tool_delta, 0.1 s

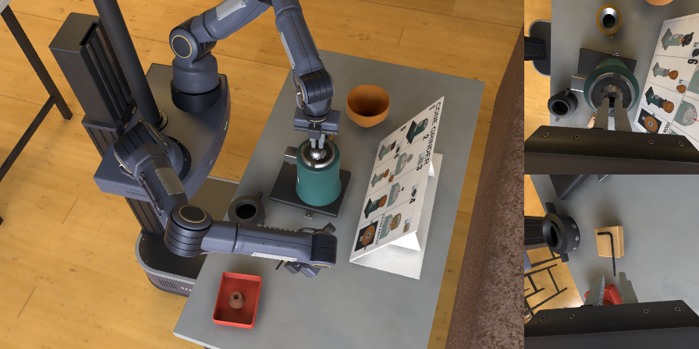R -65 1420 642, -41 86 29, 71 50 -50, 24. L 33 1259 905, 0 100 0, 97 0 -23, 9. Base. Camera 1503, -8 84 54, 100 9 0

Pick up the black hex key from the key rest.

R500501504 L501501502500500511491 B500500500
